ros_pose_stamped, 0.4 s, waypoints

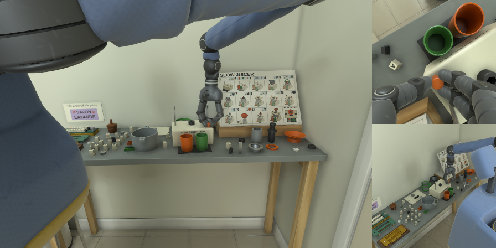R 785 -337 113, -2 4 -100, 34 94 3, 7, tips 0 -14 175, 15 15 178, -15 17 178. Base. Camera -116 -451 426, 91 24 -33, 24 -97 -4
pose: {position: {x: 0.7850, y: -0.3373, z: 0.1126}, orientation: {x: -0.171, y: -0.985, z: -0.016, w: 0.013}}
gripper: {position: 0.0073}
thumb: {thumb_x: 0.0000, thumb_y: -0.0135, thumb_z: 0.1754}
index: {index_x: 0.0152, index_y: 0.0155, index_z: 0.1779}
middle: {middle_x: -0.0152, middle_y: 0.0171, middle_z: 0.1778}
base: {forward: 0.0000, left: 0.0000, turn_left: 0.000}

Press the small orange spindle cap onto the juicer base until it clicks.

pose: {position: {x: 0.7851, y: -0.3383, z: 0.1137}, orientation: {x: -0.171, y: -0.985, z: -0.014, w: 0.012}}
gripper: {position: 0.0160}
thumb: {thumb_x: 0.0000, thumb_y: -0.0186, thumb_z: 0.1750}
index: {index_x: 0.0152, index_y: 0.0201, index_z: 0.1779}
middle: {middle_x: -0.0152, middle_y: 0.0218, middle_z: 0.1777}
